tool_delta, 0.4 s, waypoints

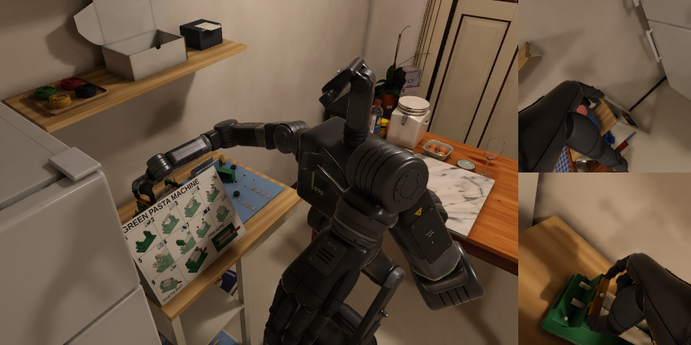R -450 956 1077, -1 100 -1, -85 0 53, 42, tips 16 8 124, 15 85 125, 7 45 63, -10 43 56, -22 42 51. L 56 468 295, 0 100 0, 77 0 63, 96, tips 15 12 123, 21 -106 124, 4 -106 125, -13 -107 122, -28 -104 102. Base. Camera 1090, -1 61 79, 100 2 0

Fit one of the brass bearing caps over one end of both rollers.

R500500506500500500485t501524497i502477497m500500500r500500500l501499501 L499500500500500500500 B500500500
